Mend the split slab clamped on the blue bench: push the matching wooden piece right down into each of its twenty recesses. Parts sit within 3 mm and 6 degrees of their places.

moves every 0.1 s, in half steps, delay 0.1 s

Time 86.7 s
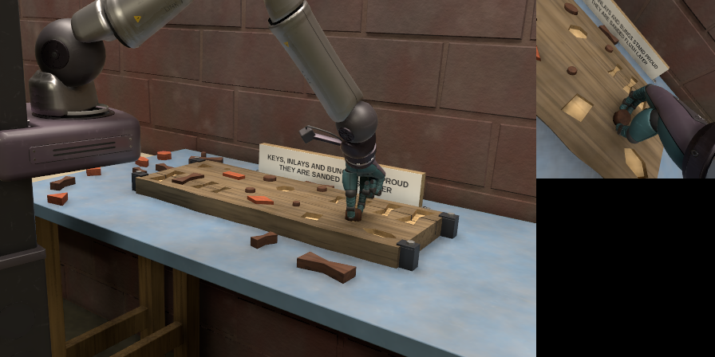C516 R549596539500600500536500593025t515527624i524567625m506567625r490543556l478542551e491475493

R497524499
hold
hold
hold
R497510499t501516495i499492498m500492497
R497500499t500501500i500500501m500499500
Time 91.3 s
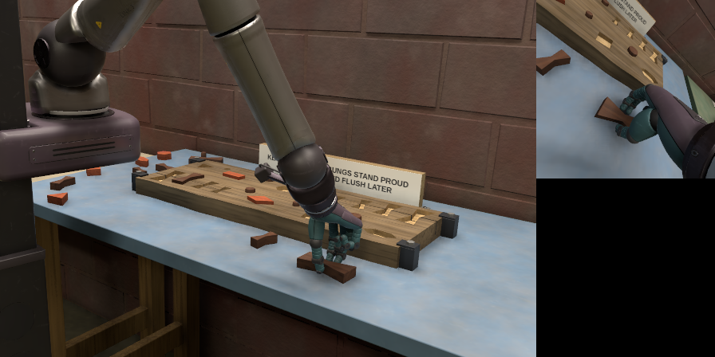C516 R531606494501600500564500577028t515525625i524568625m507569625r490540566l478539559e475478456

hold
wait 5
Rt500506500i500496500m500495500
hold
Rt500506500i500496500m500495500
Rt500505500i500495500m500495500
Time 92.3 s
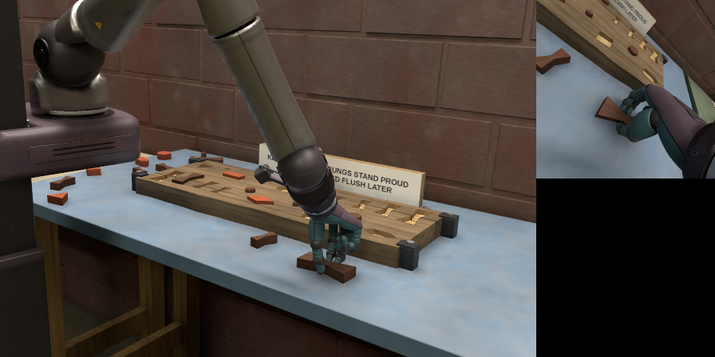C516 R531606494501600500564500577020t515530625i524565625m507564625r490540566l478539559e475478456

Rt500505500m500495500
Rt500500499i500495500m499500500
Rt501512496i499496498m499495497r500500499l500500499
Rt503524491i498491496m499490495r500500497l501500497
Rt504533486i498487495m499485493
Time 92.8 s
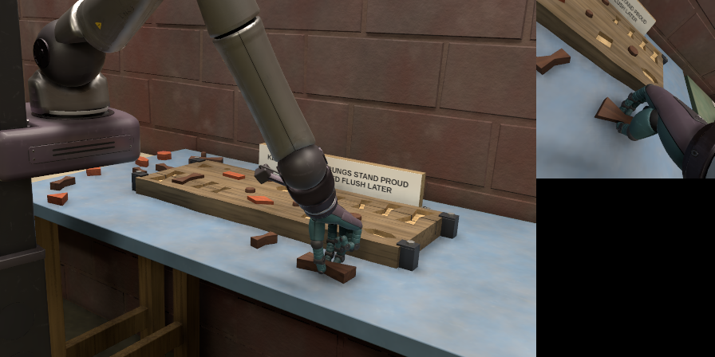C516 R531606494501600500564500577015t515532624i524561625m506562625r490540565l478539559e475478456

Rt504530487r500500497l501501497
R498482501i498486495r500500497l501501497
R499456503
R507426508t503529487r500500497l500500498
R520400523e487414574
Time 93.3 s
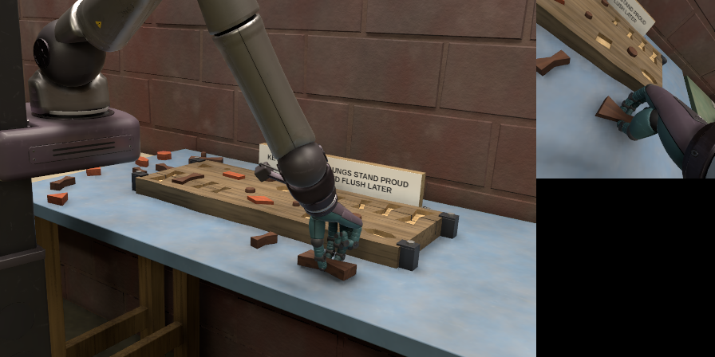C516 R531603494501600500564500577013t515534624i523562625m506562625r490540560l479540554e474473458

R531402534500506500500r500501497l500500498
R534424539500518500500
R534452537501530502500
R532474531500540500500t503528488r500501499l500501499
R532484533500546500500
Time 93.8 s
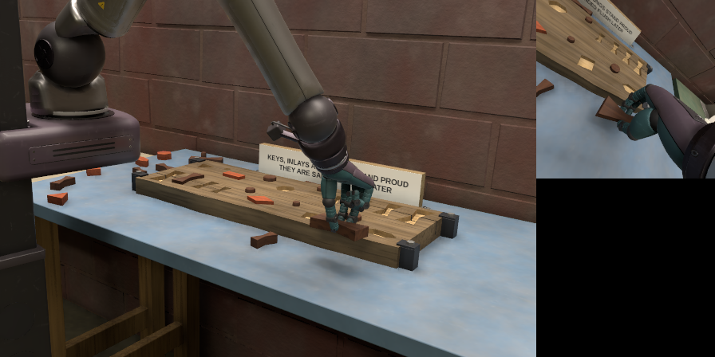C516 R537587501500600500571500570013t515534624i523562625m506562625r490541557l479540552e473461470

R536490538500548500500
R540494543500548500500r500501499l500501499
R547496550500548500500
R550496553500548500500
R554496553500550500500e531558473
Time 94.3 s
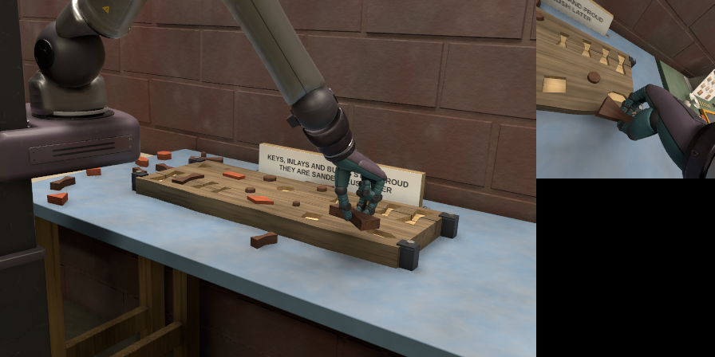C516 R546586509500600500591500542013t515534624i523562625m506562625r490542556l478542551e475466467

R555496555499550498500
R555498555499550498500
R555496555499548498500
R555496555499548498500
R555498555499548498500e547530564
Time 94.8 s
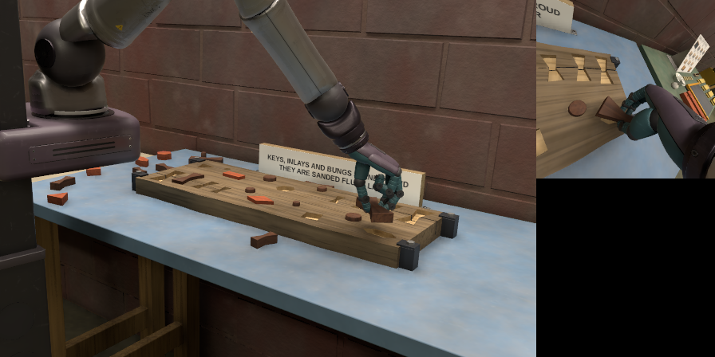C516 R558586521500600500600500508013t515534624i523562625m506562625r490542556l478542551e484475471

R555498555500548500500t502528488r499501500e547534569
R553498556500550500500e546538573
R553496556500550500500e544538578
R553496556499550498500e542542581
R555498555499548498500
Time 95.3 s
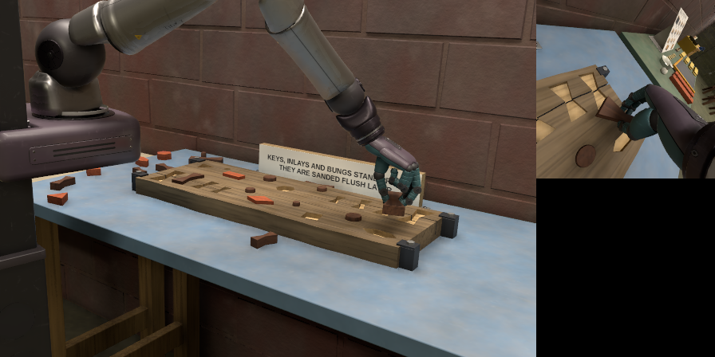C516 R569586532500600500596500473013t515534624i523562625m506562625r490543556l478542551e493483486

R555498555499548498500
R552498554500548500500
R547498552500544500500
R541498545500538500500
R530498532499528498500
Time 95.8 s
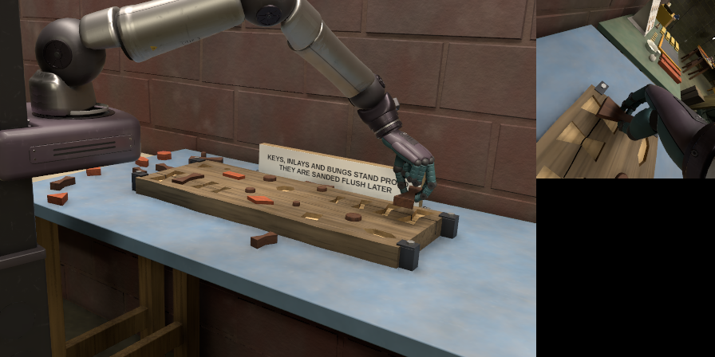C516 R581586543500600500582500443013t515534624i523562625m506562625r490543556l478542551e500494504

hold
hold
R498498501500502500500
hold
hold
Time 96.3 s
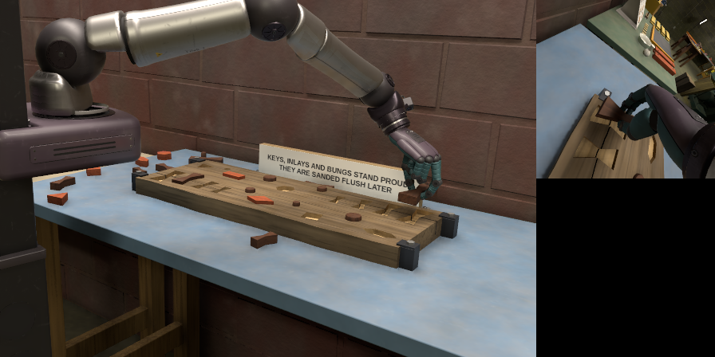C516 R584586546500600500576500435013t515534624i523562625m506562625r490543556l478542551e500497508

hold
hold
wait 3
R498522501497500497500t501528488i498485494
R498546501494502496500
R496560501
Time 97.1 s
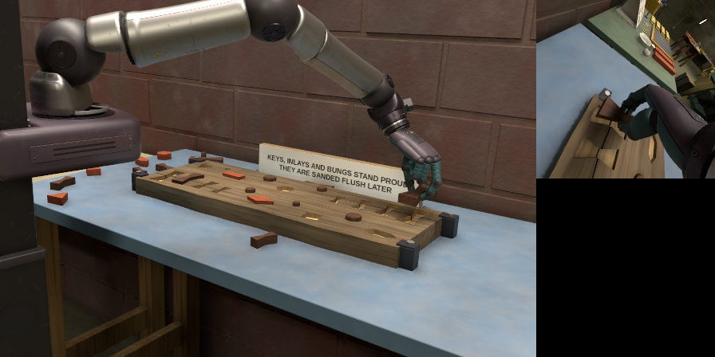C516 R584589546501600499576498435013t514534624i523561625m506562625r490543556l478542551e501498510

R496554501
R497546499497500499500
R497540499
R497528499
hold
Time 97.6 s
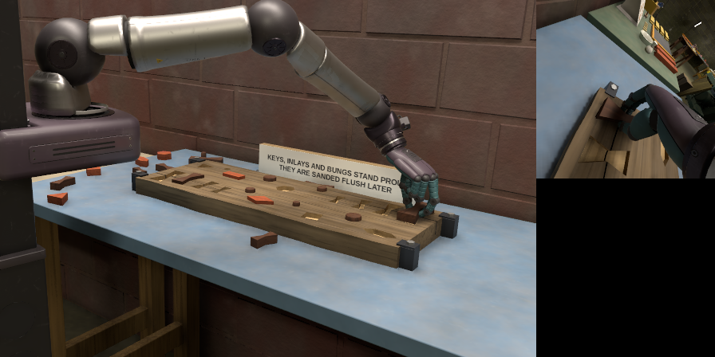C516 R584596546503600497576496435013t513534624i523561624m506562625r490543556l478542551e502504512

Rt506529488i499487496
hold
hold
R497498499
R498474501501500502500
R499462498504502501500
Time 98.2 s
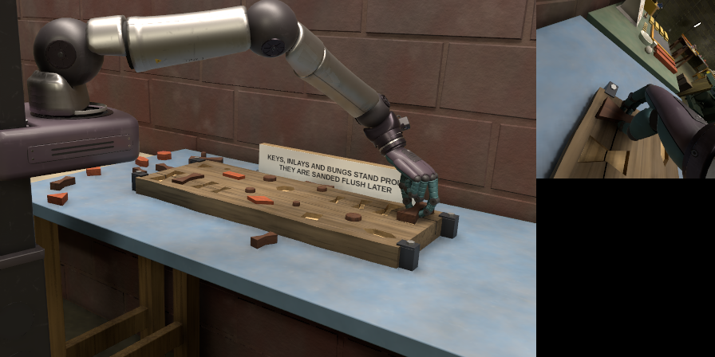C516 R584596546502600497576496435013t514533624i524561625m506562625r490543556l478542551e501503512

R499456496506504498500
R496466495506504498500
R495482498504504499500
hold
hold
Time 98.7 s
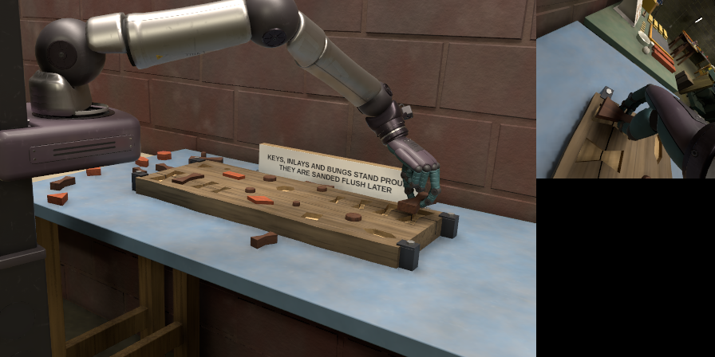C516 R584590546503600500574498433013t514533624i524561625m506562625r490543556l478542551e501499510

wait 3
Rt503529487
hold
hold
R497514499496500501500
R497530499494500502500
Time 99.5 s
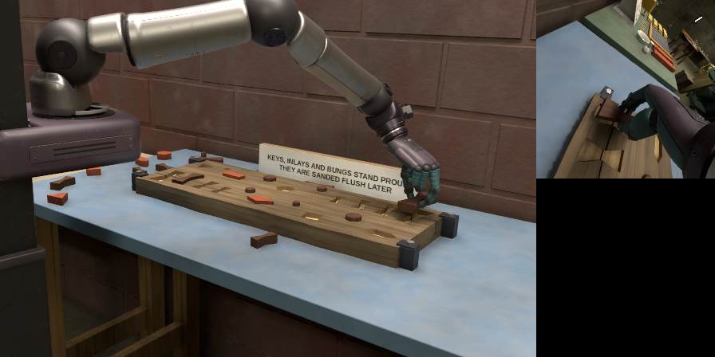C516 R584590546503600500574498433013t514534624i524561625m506562625r490543556l478542551e501499510

R496536501
R498528501496500499500
R496516501
hold
hold
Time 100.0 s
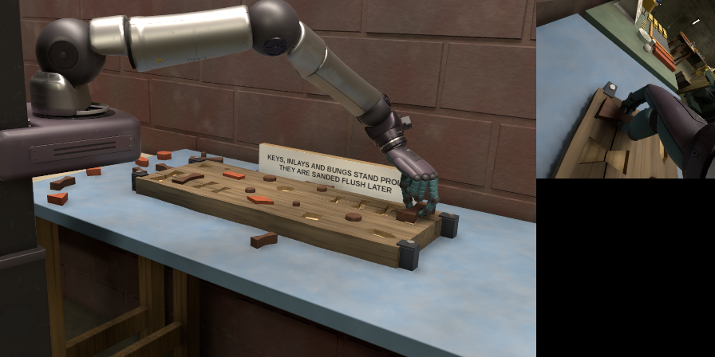C516 R584596546502600496574496433013t514534624i524561625m506562625r490543556l478542551e501503513

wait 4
Rt501515495i499493498m500492497
Rt499500500i500499500m500499500
Rt500498500i500502500m500502500
Rt500496500i500504500m500504500
Ri500504500m500504500
Ri500503500
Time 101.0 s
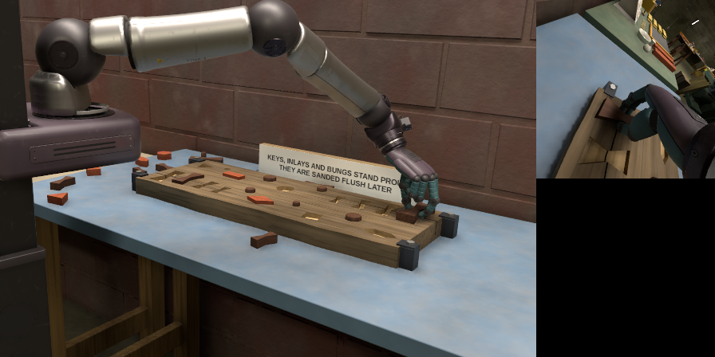C516 R584596546502600496574496433020t514530624i524564625m506565625r490543556l478542551e501503513

Rt500498500i500501500m499500500
Rm500499500
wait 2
R497496499
hold
Rr500499501l500499501
Rt501499500m500501500r500498504
Rr500499504l501498505
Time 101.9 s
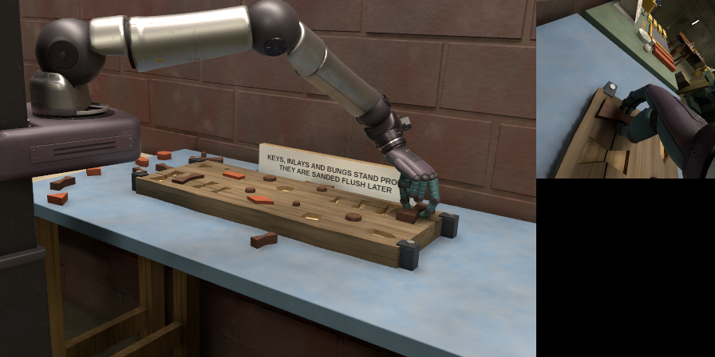C516 R584596546502600496574496433023t514528624i524566625m506566626r490542557l478541551e501503513

Rr500499507l501499504
hold
Ri500501500r500499505l501499503
Rr500500502
Rl501499502
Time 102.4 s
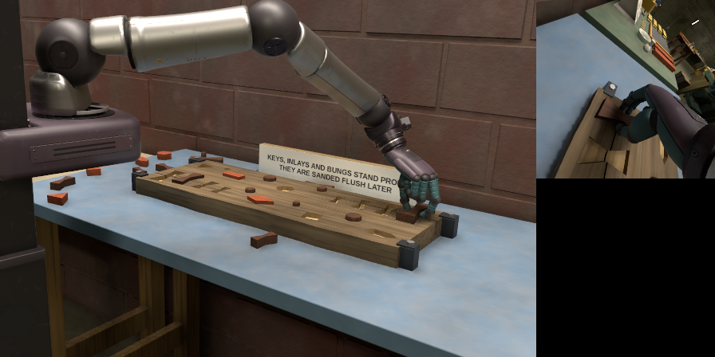C516 R584596546502600496574496433025t515527624i524567625m506567626r490540565l479539557e501503513

Rr500500501l500500502
hold
Rt500504501i500495500m500494500
hold
Rt500505500i500495500m500494500
R498498501t500506500i500494500m500499500
Rt500502500i500494500m500500499
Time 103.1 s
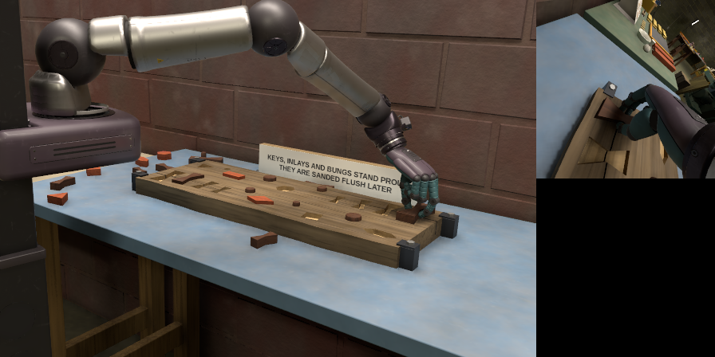C516 R584596546502600496574496433017t515530625i524562626m506563626r490540566l479539559e501503512

Rt501507498i499497499m500495498r500500499
Rt502519493i498492496m499489495r500500497l500501498
Rt503524491i498490495m499487495l501500497
Rt503522492i498489496r500500497l501501497
R497504499m500487495r500500497l501501497
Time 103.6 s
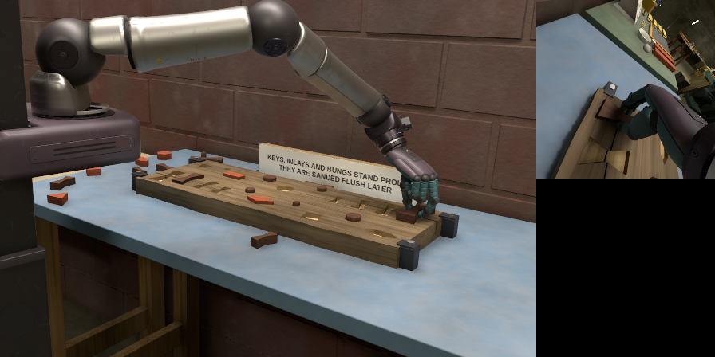C516 R584596546502600496574496433014t514533624i524561625m506562625r490540564l479539557e501503513

R497512499r500500497
R497518499t503522492r500500497l500500498
R498524501t503525490i498488495m499487494r500501497l500500498
Rt504528489i498486495m499485494l500501498
R497524499t504530487i498485495m498484493r500501497l500501498
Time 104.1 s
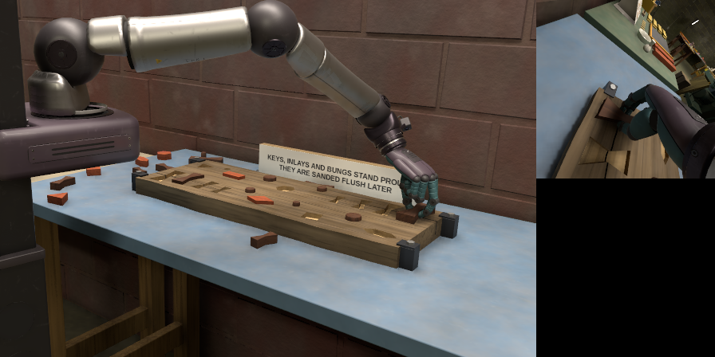C516 R584596546503600497574496433013t514533624i524561625m507561625r490541559l479540553e502504513

R497524499
Ri497485494r500501498l500501499
Rt505530487l500501499
hold
R497516499t503516495i499492498m501492497
R497504499t501500500i501500500m500499500l500499501
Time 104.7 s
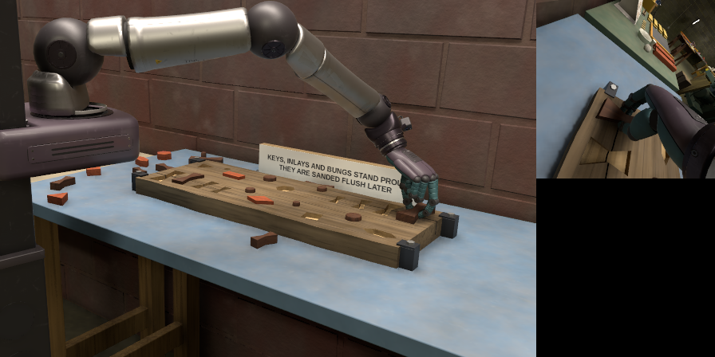C516 R584596546502600497574496433013t513533624i523561625m505562626r490542556l478542551e502504513

R498498501t500498500i501502500m500502500
R498496501t500496500i500504500m499504500
R498486501t501495500i500505500m500505499r500499502l500500502
R496470499t502495500m501503499r500497503l501498503
R500462494502500499500r500499506l501498505
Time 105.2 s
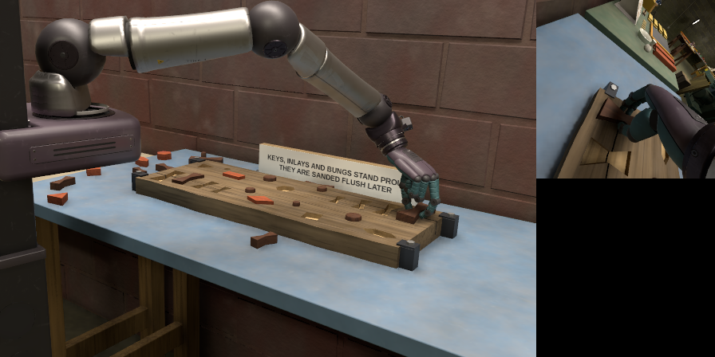C516 R584596546502600496574496433023t514528624i523566626m505567625r490541558l478541553e501503513

R506466487t501499501m501500500l501500503
R514480480503500501500r500500503l500500503
R520494478503500503500t500501500r500500502
R520504478505500502500i500499500r500500502l501499502
R512516485r500500502l501500502
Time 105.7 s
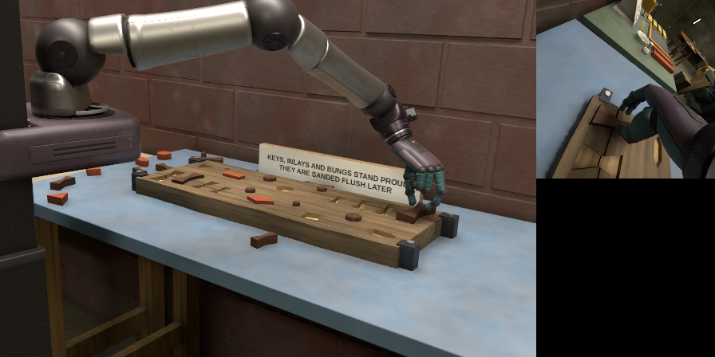C516 R587591544501600498574498433025t515527624i524567626m506567625r490540563l478539558e501502510

R504524492504500501500r500500502
R497528497
R495532498
R493538498
R495538498
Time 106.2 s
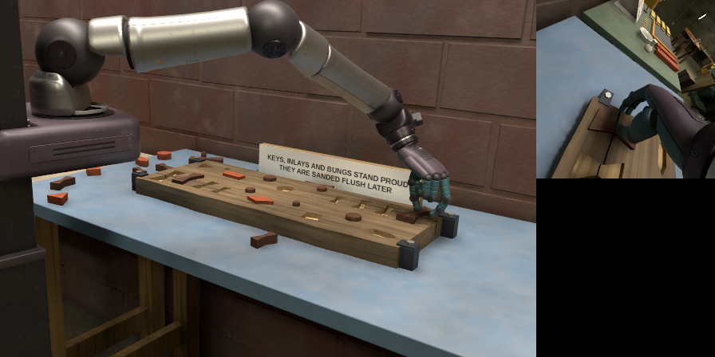C516 R588594543501600501574500433025t515526624i524566626m506567625r490540566l479539559e502505510

R495536498
Rt501500501
R495534498496500501500
Rt502500502
hold
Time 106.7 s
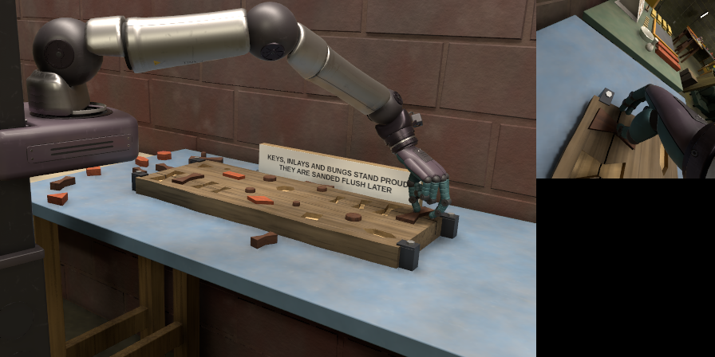C516 R588595543500600502574501433025t514527623i524566626m506567625r490540566l479539559e502505510

R495528498t501502502i500498500m500497500
R493492498t501505499i500495499m500496499
R484454497t502516495i499490497m500491497r500500498l500500498
R455434492496502499500t499501500i500501500m500500501r500500501l500499500
R421426485497504497500i500504501m500502501r500500501l500500501
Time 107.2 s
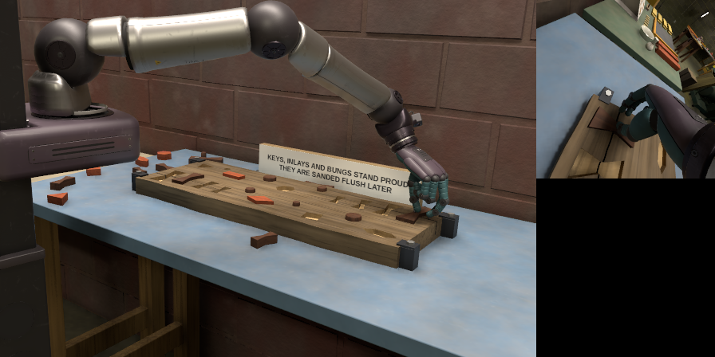C516 R587592542499600501574501433008t516537622i523559624m506561623r490540565l479539559e501500508

R387450477499506498500l500500501
R373476474500506500500e471418446
R368492471500506500500e471430451
R366498472499506503500
R364498473498506501500
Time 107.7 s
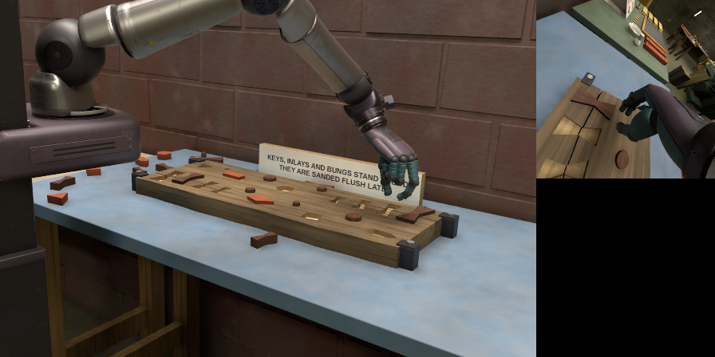C516 R565584538501600500572500430019t515530624i523565625m506564625r490540566l479539560e495482497

R364500473501506502500
R364500473501506502500
R366500472501506502500
R364500474501506502500e471458482
R364500473498506501500e473464484
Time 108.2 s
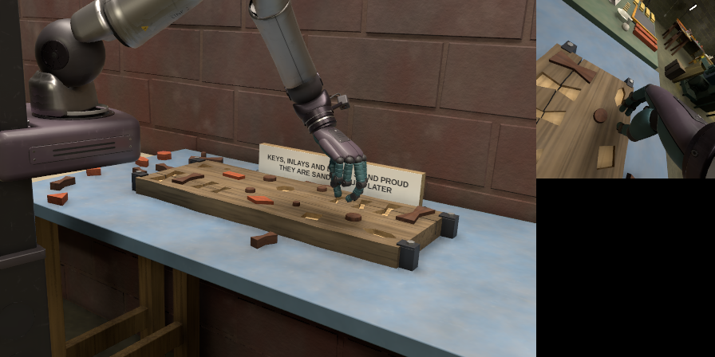C516 R537584532501600500569500427019t515530624i523565625m506564625r490540566l479539560e488471492

R366500472498506501500
R368502473498506501500
R373516474501506502500
R384538476
R416572482501504502500e537550515
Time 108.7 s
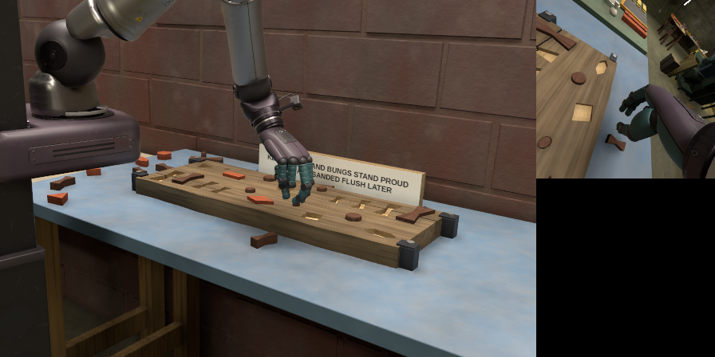C516 R511585527501600500566500424019t515530624i523565625m506564625r490540566l479539560e485466492

R450598490e558584520
R478604497e560596522
R493592498
R496560499
hold
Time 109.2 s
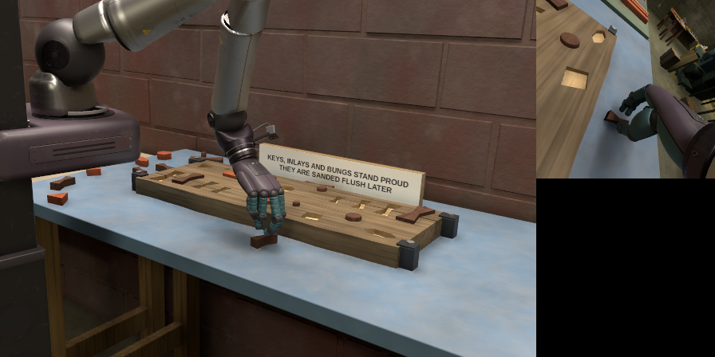C516 R502604526500600500564500424019t515530624i523565625m506564625r490540566l479539560e495482496

hold
hold
hold
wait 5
Rt500506500i500495500m500495500
hold
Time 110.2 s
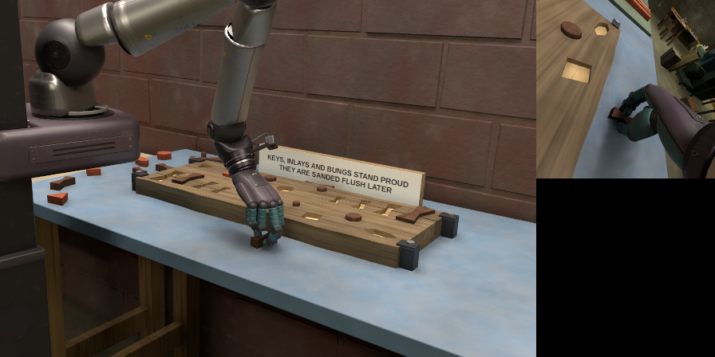C516 R502606526500600500564500424017t515531625i523564626m506563625r490540566l479539560e495483496

Rt500506500i500495500m500495500
Rt500505500i500494500m500495500
Rt501500500m500499500
Rt501507498i500497499m500497499
Rt502519493i499493497m499493496r500500497l500500498
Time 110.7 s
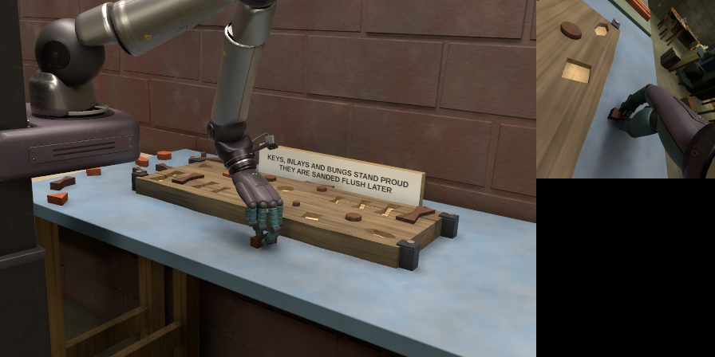C516 R502606526500600500564500424008t515534625i524558626m506559626r490540566l479539560e495483496

Rt504530486i498488494m499488493l501500497
R499486498t504531486i497486494m499486493r500500497
R499462498t504530486i497485494m499485493r500500497l501501497
R504432507r500500497
R515406518r500500497l500500498e458422487
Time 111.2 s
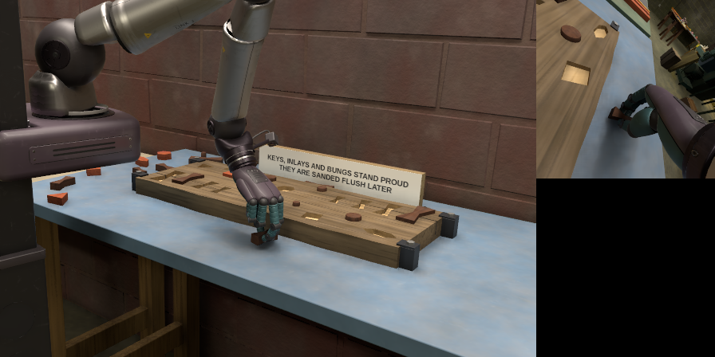C516 R502601526500600500565500424005t515538624i524558625m506558625r490540561l479540555e493478495

R532402538500496500500m499485492r500500497l500500498e458428493
R552416558500488500500e468448505
R568442576500482500500r500501497l500501498e488476521
R579466589500480500500e505502534
R583484594500480500500e519522542
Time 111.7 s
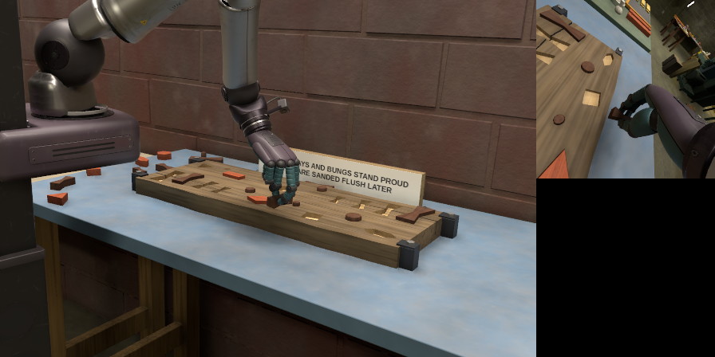C516 R513586538500600500570500429005t515538624i524558625m506558625r491541557l479540552e488469497

R585494596500480500500r499501499l500501499e524534547
R585498596500482500500e525538549
R585498596501482497500e524542553
R585498596501482497500r500502499e523544554
R585498596501482497500
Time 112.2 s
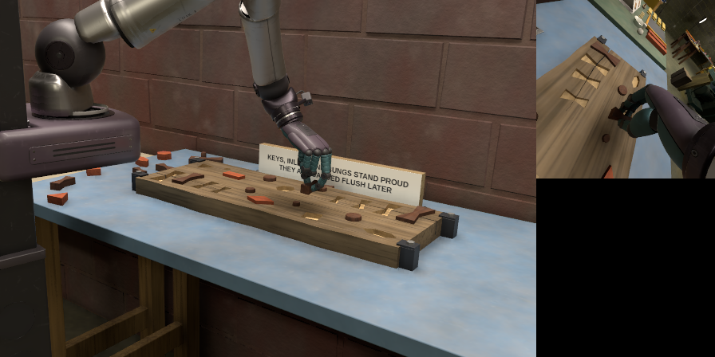C516 R531585558500600500579500439005t515538624i524558625m506558625r490542556l478541551e493476507

R578498587502482499500
R568498576500484500500
R548498553
R526500531
R510498511501498497500
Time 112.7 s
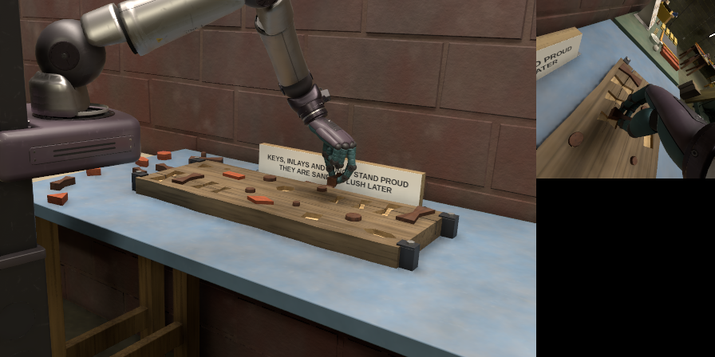C516 R544585572499600499584500447005t515538624i524558625m506558625r490543556l478541551e495483516

hold
hold
hold
R497500499
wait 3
R498524501497502499500t504529486i496484493
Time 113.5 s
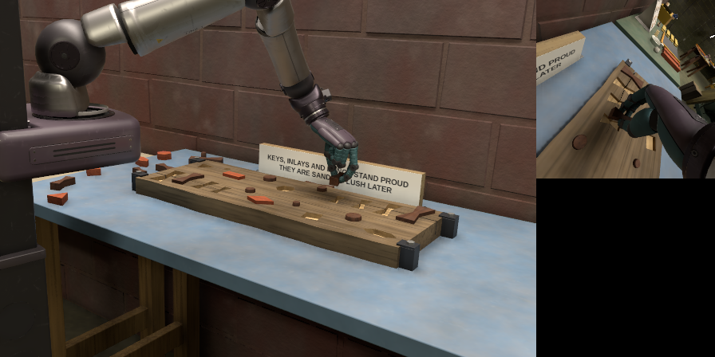C516 R545585573500600500585500447005t515538624i524558625m506558625r490543556l478541551e495483516

R498548501495504498500
R498562501
R498556501
R497548499
R497540499
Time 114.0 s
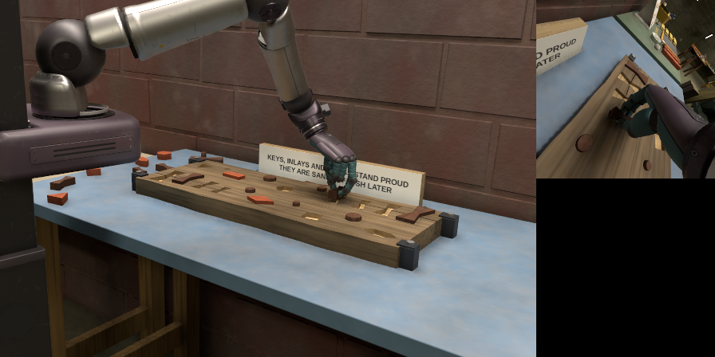C516 R544596573501600498584498445005t515538624i522558625m505558625r490543556l478541551e497490520

R497528497
hold
R497524497i499485494
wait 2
R497510499t503522491i499488496m500489495
R498500501t501508498i499496499m500496499
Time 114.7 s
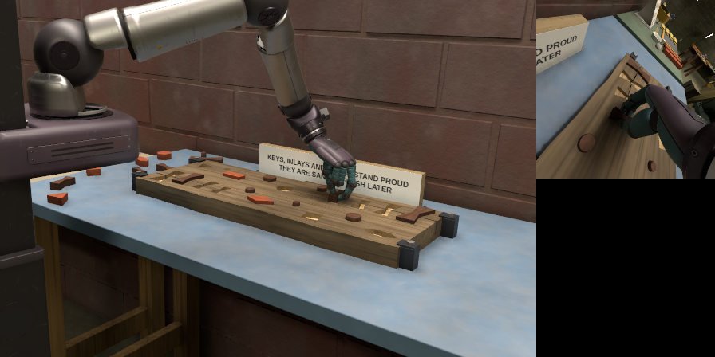C516 R545596573502600498584497445005t514538624i523558625m505558625r490543556l478541551e497491521

R498498501t500499500i499501500m500501500
R498494501t500497500i499503500m499503500
R497480499t500496500i500504500m500504500e499492492
R497464499
R504462492
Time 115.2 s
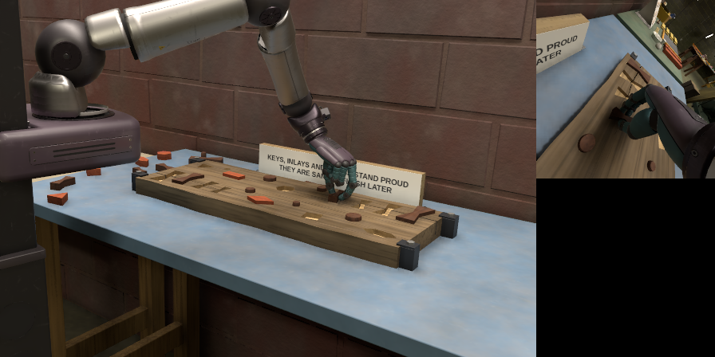C516 R545595573501600498584498445013t514534624i522562626m505562625r490543556l478541551e497490520

R509472489502500499500t501498500m500499500r500498504l500499502
R518488483503500501500i501500500m500499500l501497503
R521498482r500498507l501498505
R518510485503500503500m501500500
R507520489l500499503
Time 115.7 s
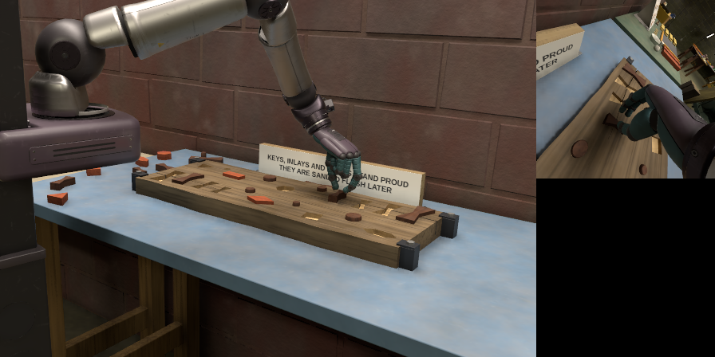C516 R548591571501600499584499445015t515532624i523563626m506562625r490541562l479539556e497488517

R500526494503500501500t500499501r500500502l500500502
R497530497r500500502l500500502
R497532499r500500502
R495536498t500498500
R495536498
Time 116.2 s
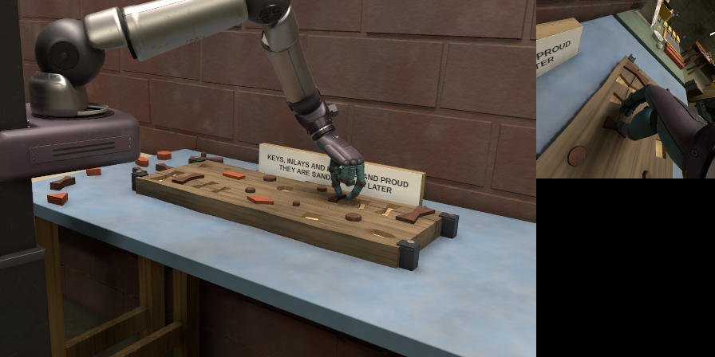C516 R548594570500600501584500445015t514533624i523563626m507562625r490540565l478539559e498490517

Rt501497501
Rt501496502
Rt501495503
Rt501494503
hold
R492518501t502489502i500503500m500503500l500500501
R482486510496496499500t502488502
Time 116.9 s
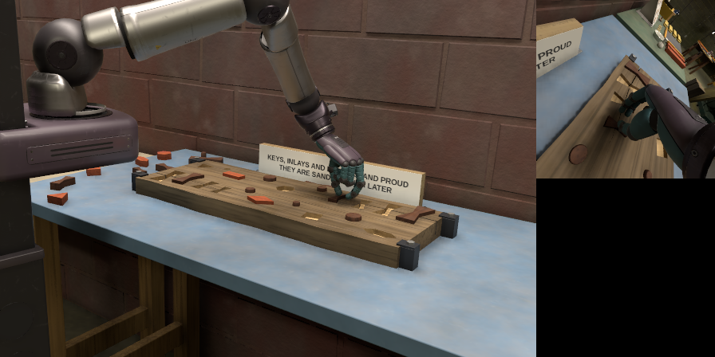C516 R548594570500600502584501445014t514534624i523563626m507562625r490540566l478539559e498490516

R460468531497490499500t502487502m500503500
R428466556497478499500t500487502e486468520
R404474571499470498500t499500500e487474530
R391488577499466498500t499505499e488482538
R387496585500464500500t499506499e486488547
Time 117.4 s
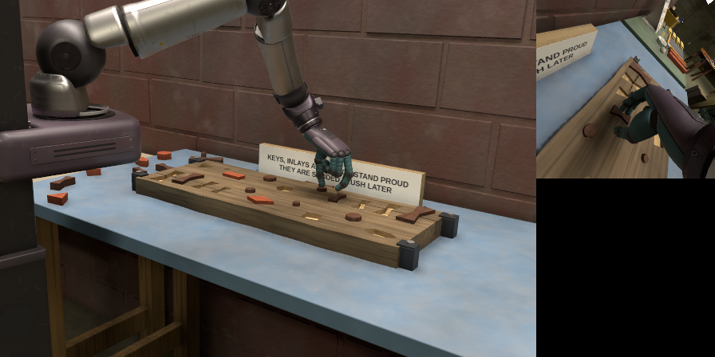C516 R537590579500600500590500456028t516523625i523566626m507566625r490540566l478539560e495485520

R387498585500464500500e485492554
R385498586500464500500e483496556
R385498586500466500500e482496559
R385500584500466500500e481500561
R387500583500466500500e480506564
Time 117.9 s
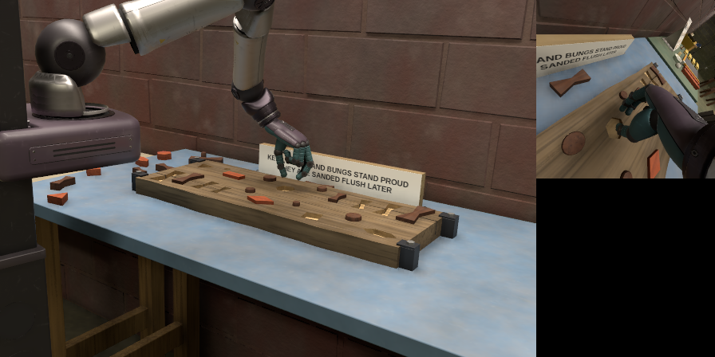C516 R514590597500600500598500479023t515527625i523566626m507566625r490540566l478539560e492484532

R387500583500464500500
R387500585501464502500
R387498585501464502500
R387500583500464500500
R387498583500466500500e467516570
